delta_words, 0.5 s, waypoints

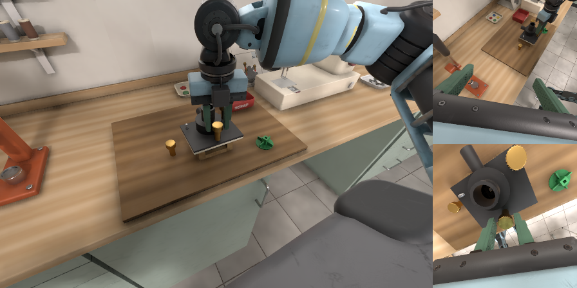R 2 278 348, 0 100 0, 99 0 17, 33. L -386 31 126, 39 67 63, 76 16 -63, 110. Base. Head -29 45. Camera 1305, 0 70 71, 100 0 0

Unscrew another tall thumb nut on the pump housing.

R right 0 cw 64 L right 0
